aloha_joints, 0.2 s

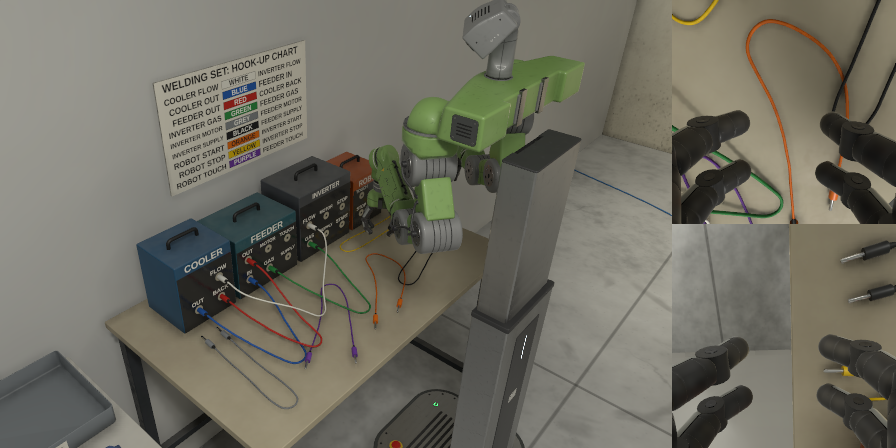R joints 39 -16 73 52 128 138 -1, 403 -461 170, 0 0 -100, 0 100 0, 44, tips 18 -30 147, 18 30 146, -18 30 146, -18 -30 146. L joints -36 -33 84 56 51 -136 118, 374 -19 169, 0 0 -100, -86 -51 0, 44, tips 19 30 146, 18 -30 146, -18 -30 146, -18 30 146. Torso joints 841. Base. Camera -615 1314 1227, 56 -63 -53, -75 -67 1
[-0.635, -0.581, 1.462, 0.982, 0.892, -2.375, 2.066, 0.35, 0.019, 0.030, 0.146, 0.018, -0.030, 0.146, -0.018, -0.030, 0.146, -0.018, 0.030, 0.146, 0.685, -0.286, 1.268, 0.904, 2.231, 2.404, -0.022, 0.35, 0.018, -0.030, 0.147, 0.018, 0.030, 0.146, -0.018, 0.030, 0.146, -0.018, -0.030, 0.146, 0.841, 0.000, 0.000, 0.000]

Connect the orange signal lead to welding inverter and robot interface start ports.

[-0.641, -0.614, 1.476, 1.009, 0.891, -2.377, 2.072, 0.35, 0.019, 0.031, 0.146, 0.018, -0.030, 0.146, -0.018, -0.031, 0.147, -0.018, 0.030, 0.146, 0.690, -0.319, 1.290, 0.925, 2.227, 2.412, -0.032, 0.35, 0.018, -0.031, 0.147, 0.018, 0.030, 0.146, -0.018, 0.030, 0.146, -0.018, -0.031, 0.147, 0.841, -0.015, 0.006, 0.000]
